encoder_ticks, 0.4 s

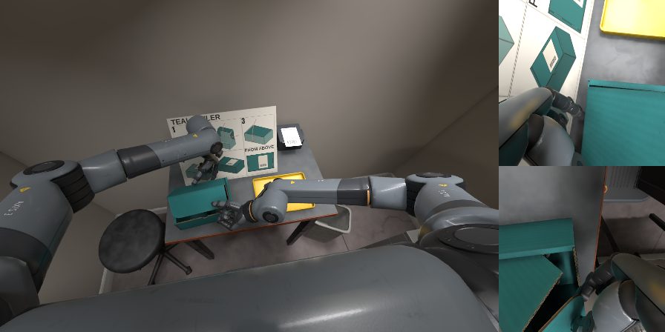R joints 31 50 -76 107 -119 18 10, 363 66 997, 52 85 -11, -40 13 -91, 1, tips 13 33 123, 24 56 124, 6 45 64, -13 42 57. L joints 56 34 -78 84 68 -80 22, 498 109 966, -53 47 -70, -55 45 71, 66, tips 17 13 122, 28 -95 126, 6 -44 75, -13 -40 67. Torso joints 874. Base. Head -9 57. Camera 119 -11 1615, 53 -8 -84, -15 -99 0
2398,2613,1179,3269,696,2257,2163,1,13,33,123,24,56,124,6,45,64,-13,42,57,2685,2437,1166,2999,2819,1135,2294,66,17,13,122,28,-95,126,6,-44,75,-13,-40,67,874,0,0,2048,1949,2700

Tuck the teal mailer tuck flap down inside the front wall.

2429,2607,1146,3251,768,2261,2168,29,20,12,122,26,72,125,6,44,74,-13,40,65,2678,2444,1170,3007,2821,1141,2298,64,17,13,122,27,-90,127,6,-44,75,-13,-40,67,875,0,0,2048,1950,2699
